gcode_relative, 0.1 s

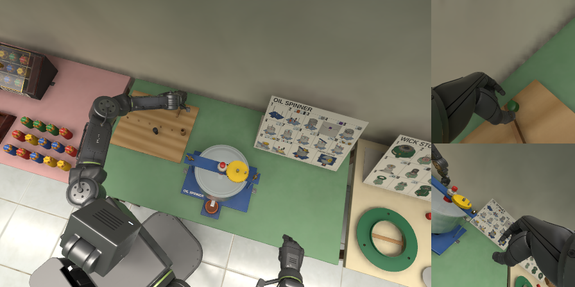R 423 -330 1148, 29 17 -94, 81 47 34, 15, tips 12 20 104, 13 59 106, 5 37 62, -8 34 55, -18 33 50. L 624 414 848, 0 0 -100, -87 -50 0, 24, tips 12 -15 105, 13 -64 105, 5 -37 62, -8 -33 56, -18 -33 50. Base. Camera 241 -163 2055, 27 24 -93, 72 -69 3

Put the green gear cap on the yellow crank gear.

T2 G91 G1 X-0.6 Y0.1 Z-4.3 A0.0 B0.0 C0.0 S22.3
T2 M100 (thumb) -0.1 -2.6 0.1
T2 M100 (index) -0.5 2.5 0.0
